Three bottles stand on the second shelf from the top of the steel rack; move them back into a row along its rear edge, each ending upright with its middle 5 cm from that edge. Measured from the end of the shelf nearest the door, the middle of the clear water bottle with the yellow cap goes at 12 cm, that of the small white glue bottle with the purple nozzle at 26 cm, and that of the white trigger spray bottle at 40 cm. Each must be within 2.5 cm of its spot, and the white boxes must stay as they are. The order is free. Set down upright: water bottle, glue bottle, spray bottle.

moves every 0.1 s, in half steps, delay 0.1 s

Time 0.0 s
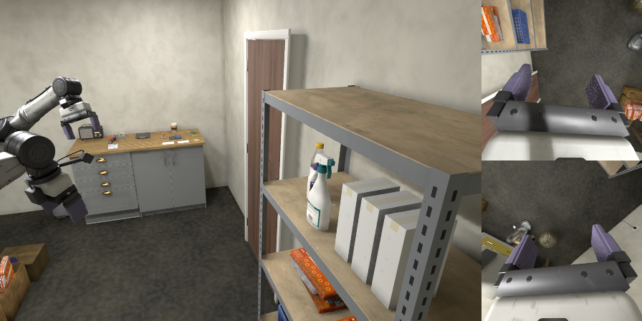C522 R392599412511597520589500455094e342588343 L352583524530591472405529491094e270585540

hold
R502500498500502500500
R505504493498506498500
R514512482493516493500
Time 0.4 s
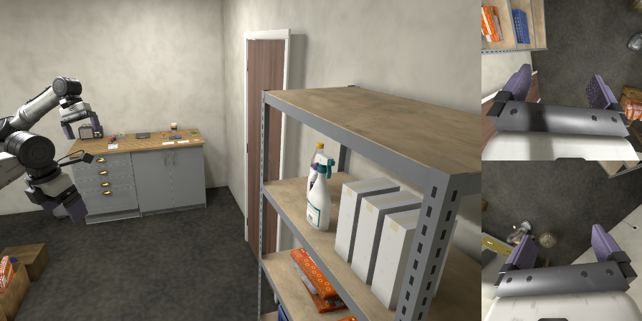C522 R392599412511597520589500455094e342588343 L352583524530591472405529491094e270585540

R524518471489528491500e499504488
R531522458486538486500e500508482
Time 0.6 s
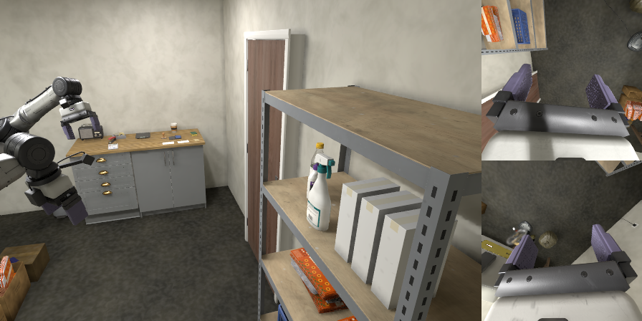C522 R393600410514597518587497450094e342588342 L352583524530591472405529491094e270585540

R537528446484548480500e497508475
R542528435485556472500e494508471
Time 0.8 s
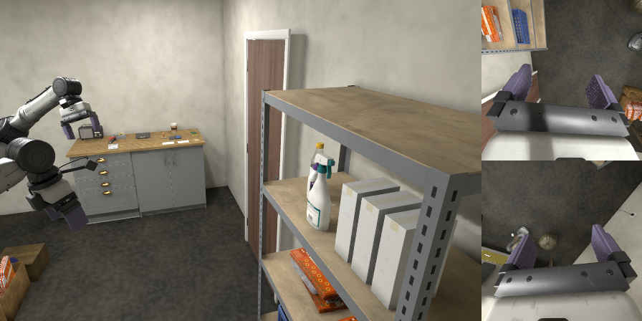C522 R396602406521597510579490439094e342588341 L352582524530591472405529491094e270585540

R547526427486560466500e494510467
R548524419487562460500e494512465
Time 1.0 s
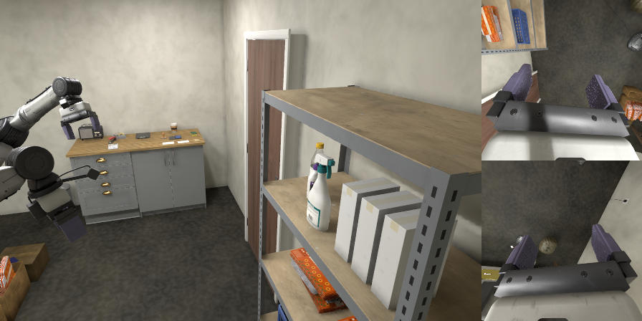C522 R401605399531595500563479425094e341589337 L352583524530591472405529491094e270585540

R547518417488562452500e492514465
R542512419493560447500e493516463
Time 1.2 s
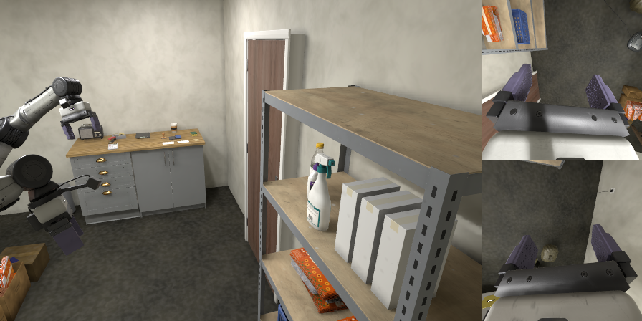C522 R406608391543589486541468415094e341591334 L352582524530591472405529491094e270585540

R538506422497556441500e491516463
R533502428502550438500e491516463
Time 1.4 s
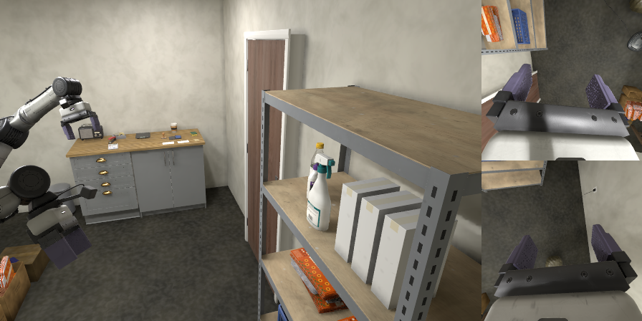C522 R411609382555579473513460409094e340592330 L352583524530591472405529491094e270585540

R526500435506542436500
R521494446508534438500
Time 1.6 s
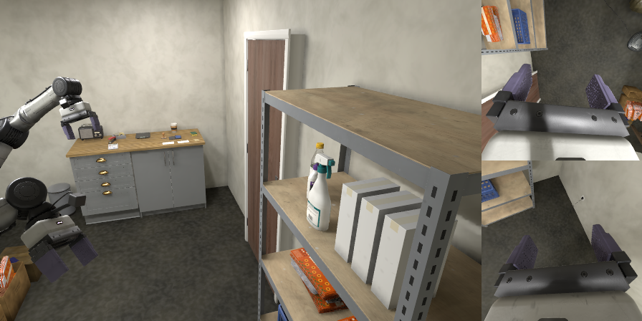C522 R415610374565565461486460409094e339594326 L352583524530591472405529491094e270585540

R515492458509526441500
R508492467511518445500e491514473
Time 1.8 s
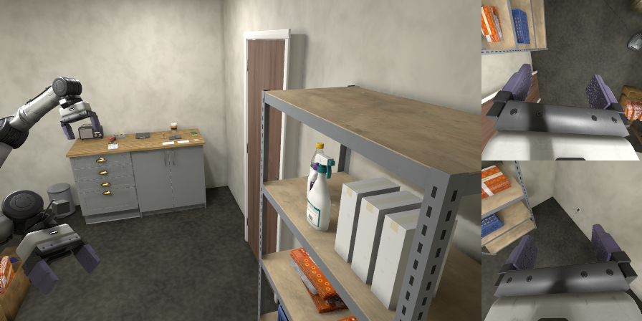C522 R417609368573551454466468411094e338596322 L352583524530591472405529491094e270585540

R503492474510510451500e489512474
R502494482509506459500e493512479
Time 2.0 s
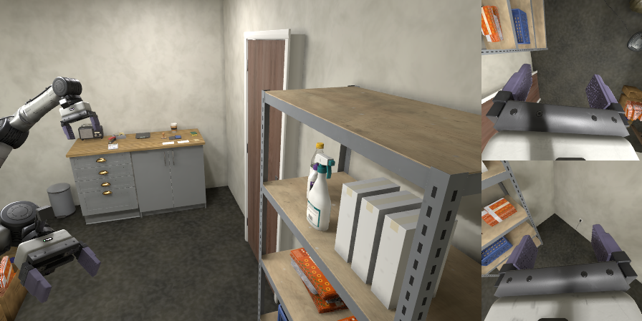C522 R418608364579537451455480413094e337598319 L352582524530591472405529491094e270585540

R501496488508504467500e496510483
R499496492507502477500e497506490
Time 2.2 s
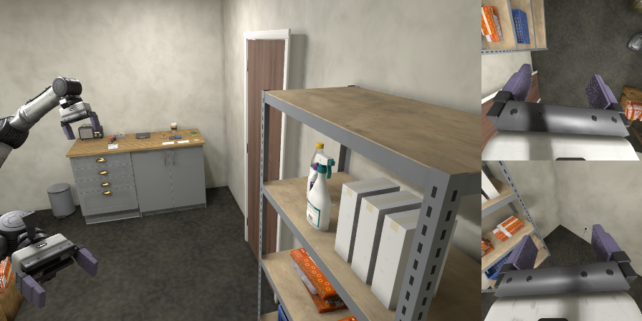C522 R418608362583525450450491414094e336599316 L352583524530591472405529491094e270585540

R499496496504500486500
hold
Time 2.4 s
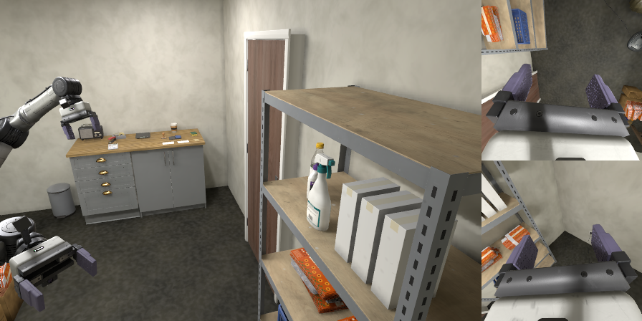C522 R418607361584519450449498414094e336600315 L352582524530591472405529491094e270585540

hold
hold
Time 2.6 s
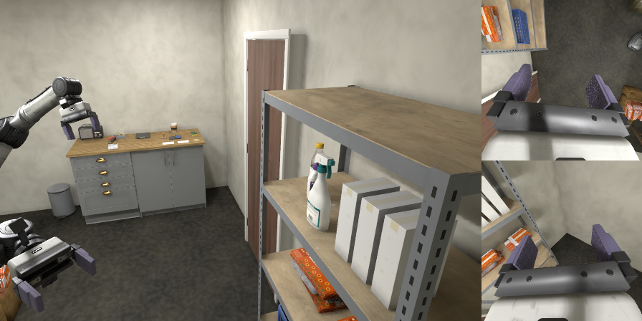C522 R418607361585517450449500414094e336600315 L352583524530591472405529491094e270585540

B504500502
B511500506
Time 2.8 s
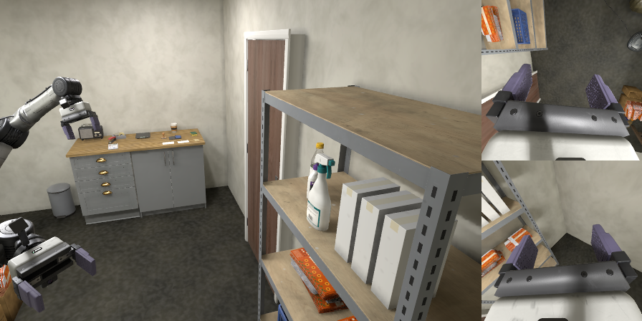C522 R418607361585517450449500414094e336600315 L352583524530591472405529491094e270585540

B519499511
B528499516
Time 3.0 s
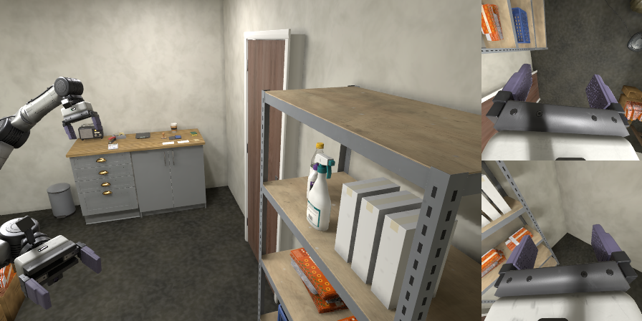C522 R421607364585517451450500413094e338600316 L354583526531591472405529490094e271585541

B536499521
B544497525
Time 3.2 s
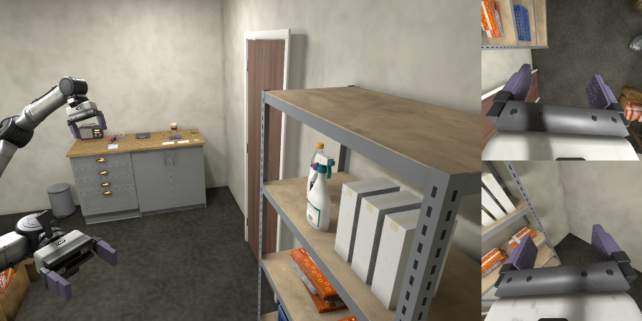C522 R429607370587517453453500412094e346600319 L357583531531591473405529487094e273585543

B550496529
B556495532
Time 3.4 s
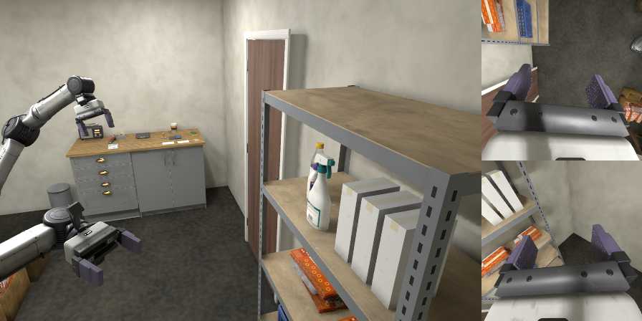C522 R441607379588517457456500410094e359600325 L362583537533591474406529483094e277585546

B561493535
B564490537
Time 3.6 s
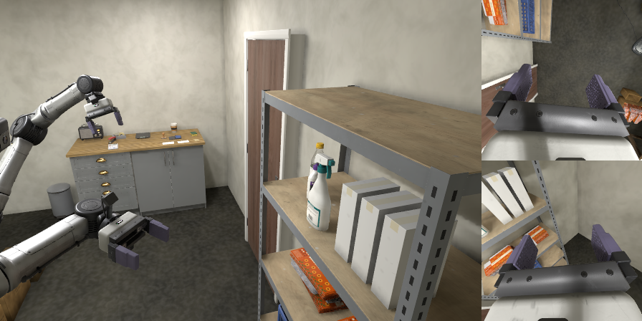C522 R455607392591517461461500408094e375600333 L369583545534591476407529479094e283585549

B567488539
R501500498 B569486540
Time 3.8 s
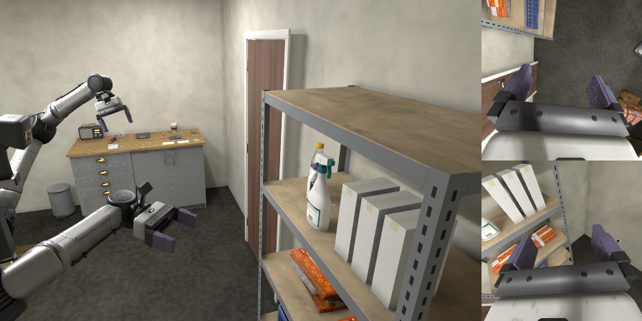C522 R470607405593517466466500406094e393600342 L376583554535591478408529473094e290585553

B569484540
B568482540
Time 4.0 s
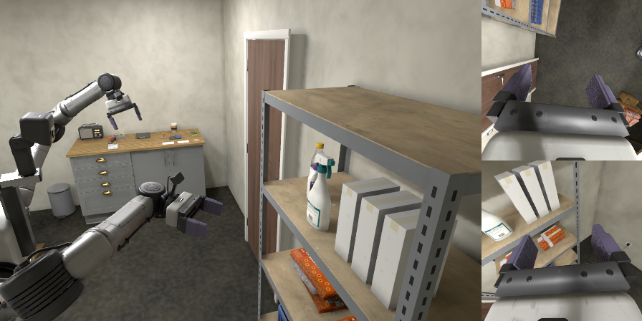C522 R487607420594517472472500404094e413600352 L383582563536591480410529468094e297585557

B566480540
B564479538
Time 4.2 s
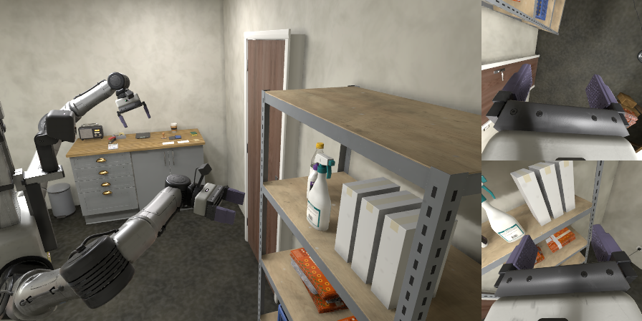C522 R502607435596517478477500403094e433600363 L390583571538591482412529462094e305585560

B560479536
B555479534
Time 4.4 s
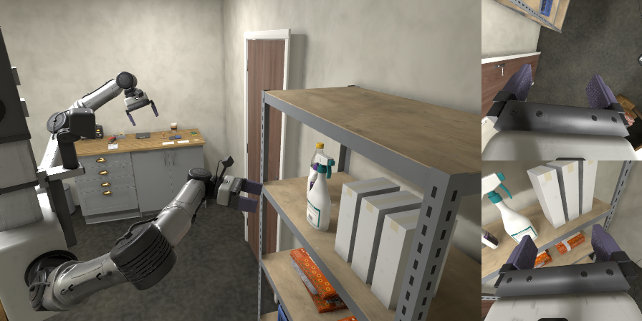C522 R516607449597517483483500401094e451600374 L397583578538591484414529458094e312585563

B548479531
B542480527
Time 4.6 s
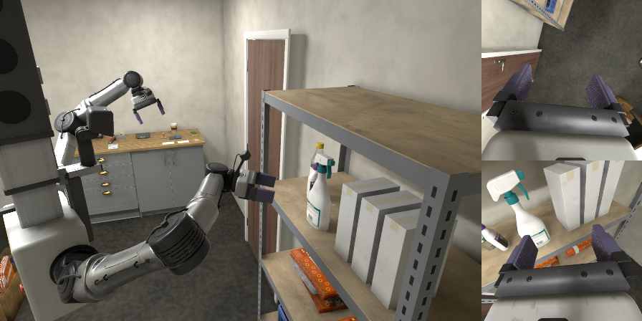C522 R527607461598517488488500401094e467600384 L402582585539591486416529453094e318585566

B536483522
B529486518
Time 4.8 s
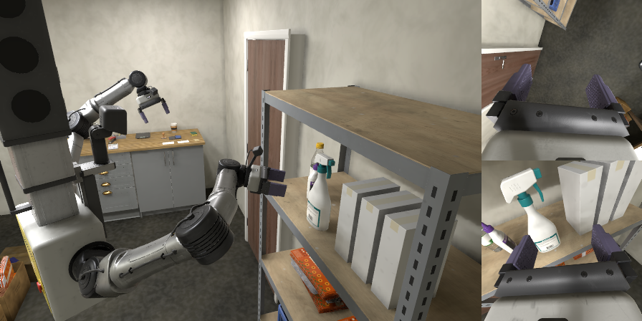C522 R536607470598517492492500400094e479600391 L406583589540591488418529450094e323585567

B521489514
B513492510
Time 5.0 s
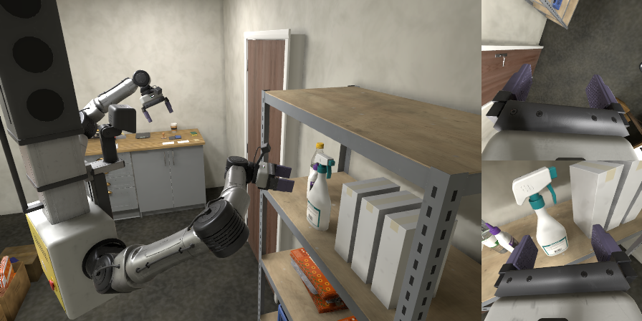C522 R542607477598517494494500400094e488600397 L409582592540591489420529448094e327585568

B506496505
hold
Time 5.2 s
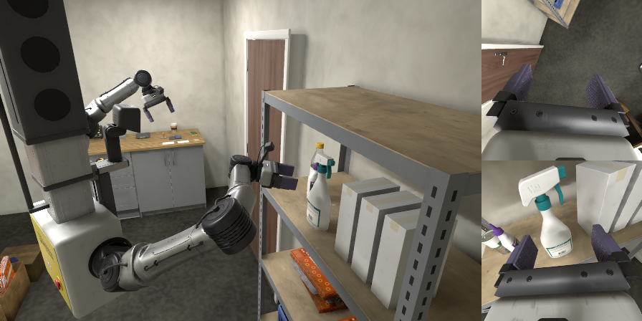C522 R544607480598517496496500400094e493600400 L409582593540591489420529447094e329585568

hold
hold
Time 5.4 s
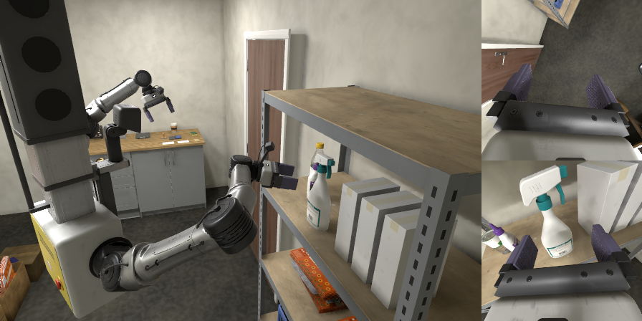C522 R544607480598517496496500400094e493600400 L409582593540591489420529447094e329585568

hold
hold
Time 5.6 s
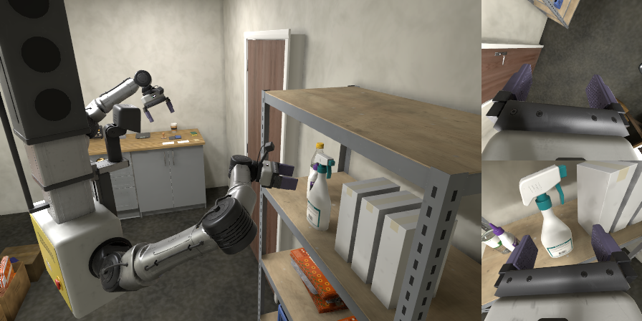C522 R544607480598517496496500400094e493600400 L409583593540591489420529447094e329585568

R520504517500500500460e515516518
R542508534500498500460e521522532
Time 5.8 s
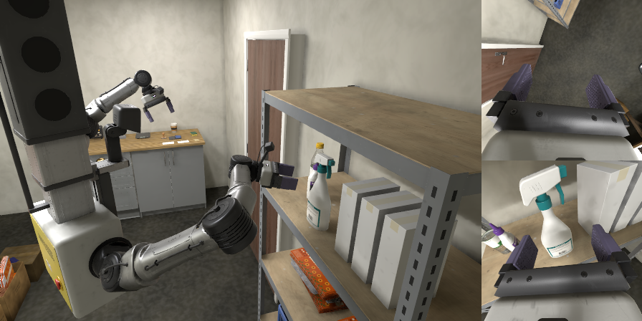C522 R544607480598517496496500400094e493600400 L409583593540591489420529447094e329585568

R547510541500498500460
R541506536
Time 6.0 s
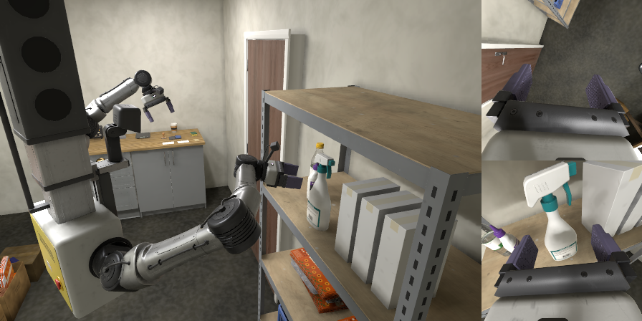C522 R550608484598517496496500400089e495603404 L409582593540591490420529447094e329585568

R525504520500498500463
R509502509
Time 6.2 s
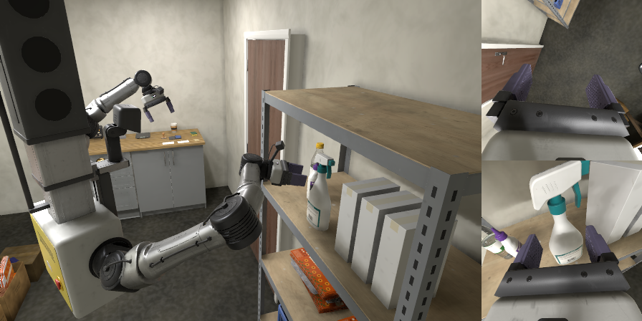C522 R554609488598517496496500400071e497603408 L409583593540591489420529447094e329585568

hold
hold
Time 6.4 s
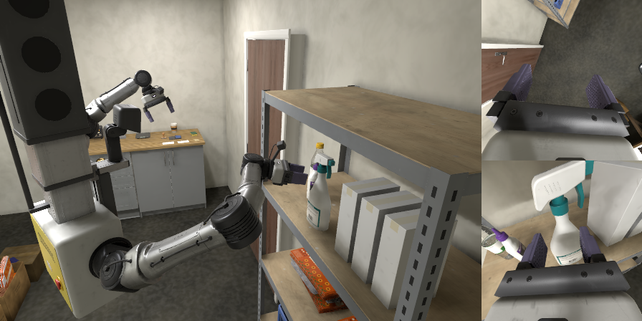C522 R554609488598517497497500400053e497603409 L409583593540591489420529447094e329585568

hold
hold
R528500495500498500500
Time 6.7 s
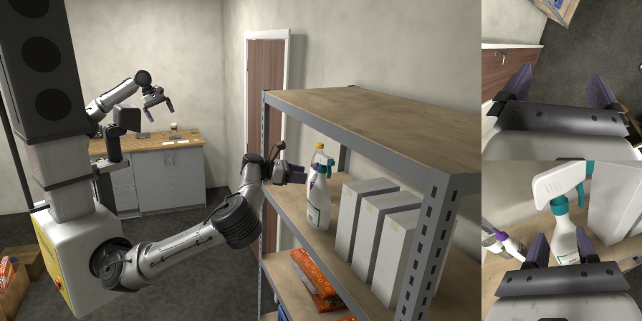C522 R554609488598517497497500400047e497603409 L409583593540591489420529447094e329585568

R555500492500496500500
R565502494
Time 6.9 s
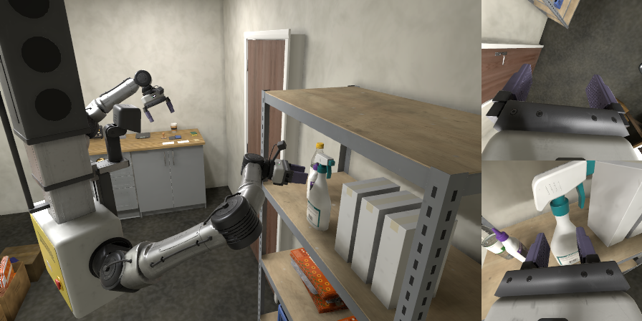C522 R556609488598517498498500400047e497604408 L409583593540591489420529447094e329585568

R560500498
R550500501
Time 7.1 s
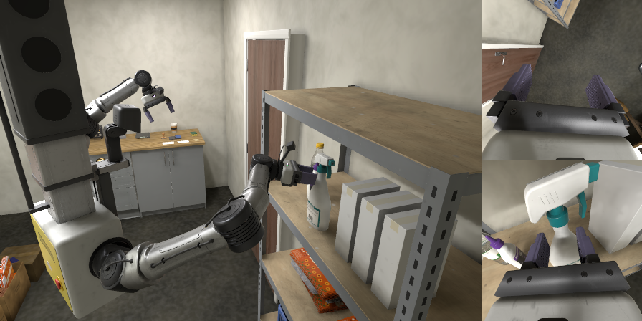C522 R563609487598517499499500400047e498606408 L409583593540591489420529447094e329585568

R536498501e501500508
R519498501e499498504
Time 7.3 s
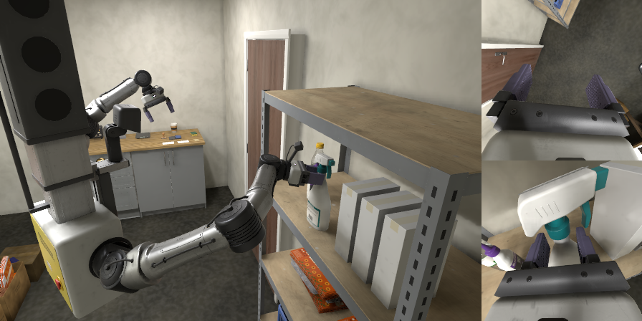C522 R569609487598518499499500400047e499607410 L409583593540591489420529447094e329585568

Re499498502
hold
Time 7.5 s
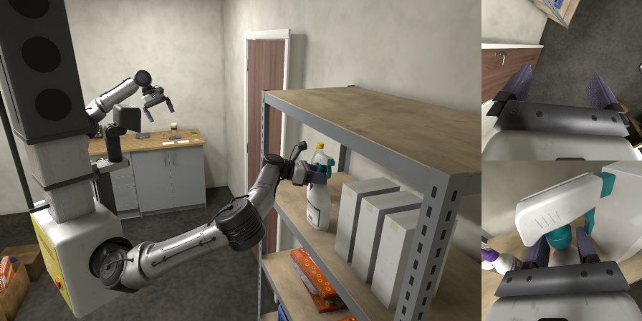C522 R571609487598517499499500400047e499607411 L409582593540591489420529447094e329585568

R500500500
R500500500502500501460
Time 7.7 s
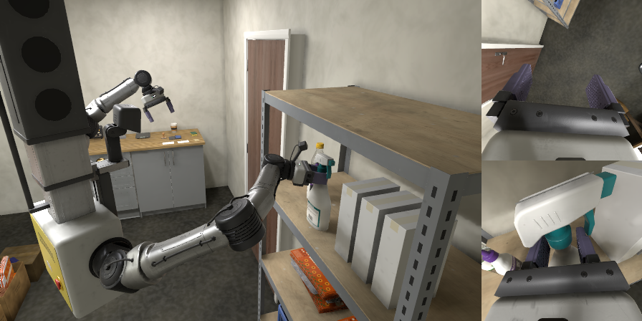C522 R571609487598517499499500400047e499607411 L409583593540591489420529447094e329585568

R500500500502500501460
R500500500500500500460
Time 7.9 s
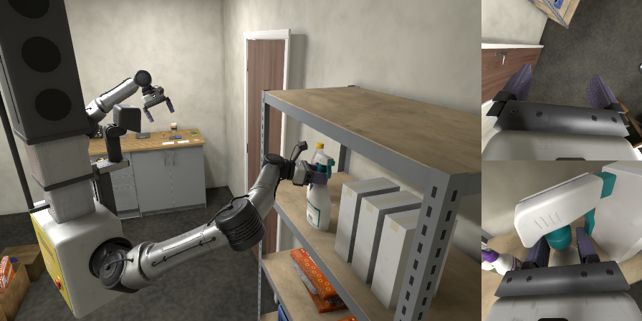C522 R571609487598518499499500400046e499607411 L409583593540591489420529447094e329585568

R500502500500500500460
R500502500500500500467
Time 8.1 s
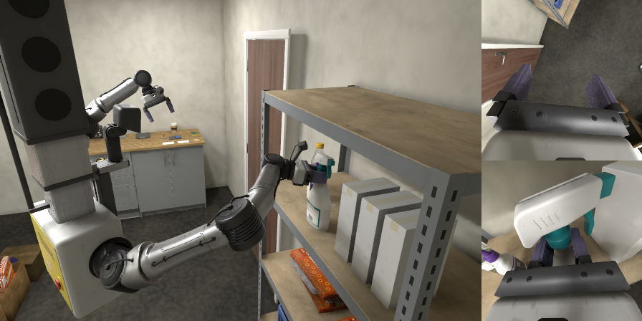C522 R571609487598518499499500400033e499607411 L409583593540591489420529447094e329585568

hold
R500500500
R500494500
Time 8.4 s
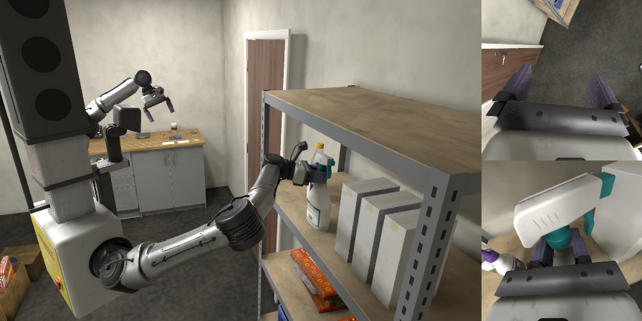C522 R571609487598518499499500400032e499607411 L409583593540591489420529447094e329585568

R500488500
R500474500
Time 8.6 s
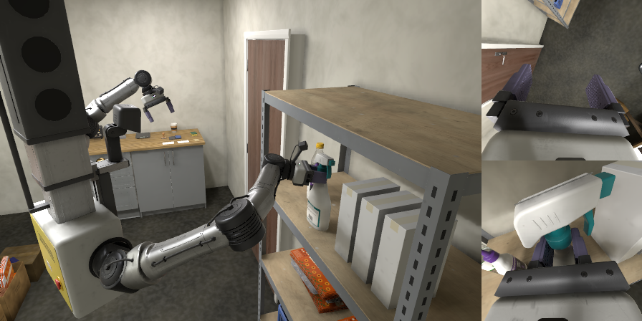C522 R571609487598518499499500400032e499607411 L409583593540591489420529447094e329585568

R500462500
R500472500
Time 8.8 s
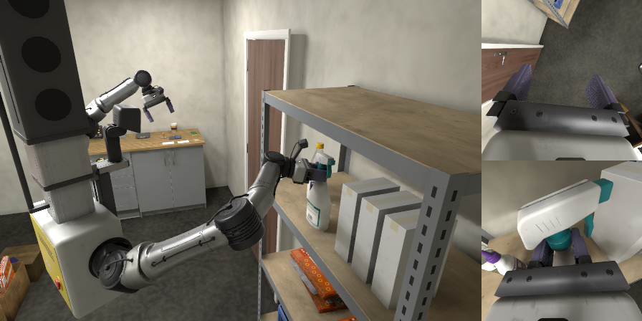C522 R571606487598518499499499400033e499606411 L409583593540591489420529447094e329585568

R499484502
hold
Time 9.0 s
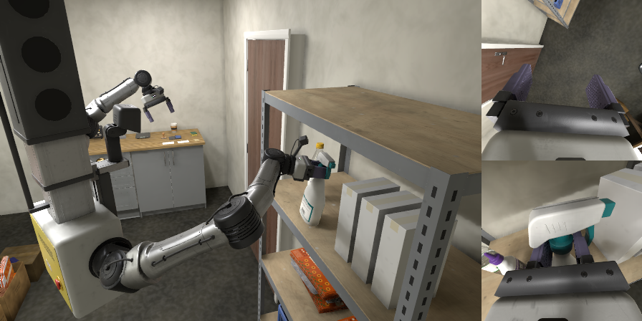C522 R571604487598518499499500400037e498605411 L409582593540591489420529447094e329585568

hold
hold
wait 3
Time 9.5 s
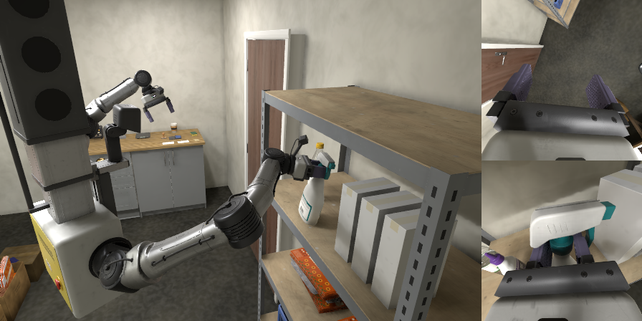C522 R571604487598518499499500400037e498605411 L409583593540591489420529447094e329585568

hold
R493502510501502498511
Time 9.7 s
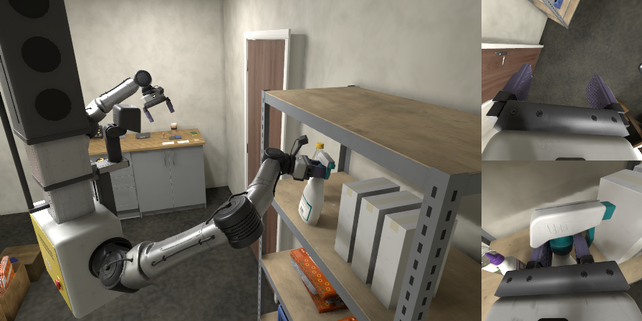C522 R571604487598518499499500400036e498605411 L409583593540591489420529447094e329585568

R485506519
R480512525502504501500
